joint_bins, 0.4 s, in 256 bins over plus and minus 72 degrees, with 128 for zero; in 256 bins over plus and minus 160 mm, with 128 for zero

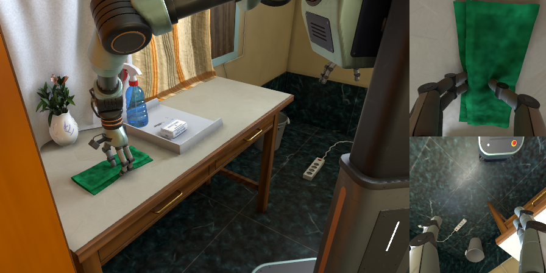R joints 27 0 87 0 -114 -90, 544 -237 161, 0 0 -100, 0 100 0, 126, tips 0 -75 146, 12 74 147, -12 74 147. L joints -45 75 80 84 -43 -150, 237 635 18, 1 1 -100, 72 69 2, 37, tips 0 28 144, 12 -26 145, -12 -25 146. Torso joints 775. Camera -599 475 588, 86 -12 -50, -13 -99 0

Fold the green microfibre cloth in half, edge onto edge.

128 128 128 128 128 128 255 128 128 128 128 128 128 128 128 128 142 121 120 127 110 118 76 128 129 128 128 129 129 128 127 129 128
